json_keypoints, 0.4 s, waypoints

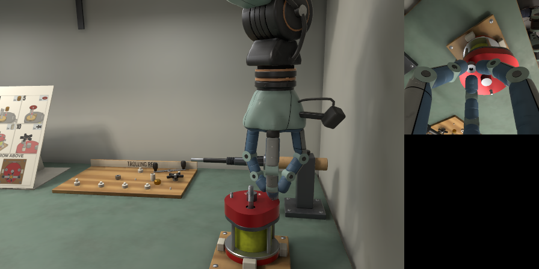R 457 -232 125, 1 0 -100, -69 73 0, 13, tips 0 -15 147, 13 8 146, -13 7 146. Base. Camera -31 -373 309, 86 47 -20, 47 -88 -3
{"arm": {"points": [456.4, -232.3, 244.9, 468.5, -244.1, 124.9, 445.6, -219.9, 124.9], "thumb": [0.0, -14.6, 147.1], "index": [12.8, 7.6, 146.2], "middle": [-12.6, 7.2, 146.4]}, "base": [0.0, 0.0, 0.000]}

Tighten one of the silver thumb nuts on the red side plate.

{"arm": {"points": [456.1, -232.5, 244.7, 465.2, -241.0, 124.8, 448.4, -223.5, 124.7], "thumb": [0.0, -8.6, 146.1], "index": [9.8, 5.6, 146.2], "middle": [-8.6, 5.2, 146.4]}}
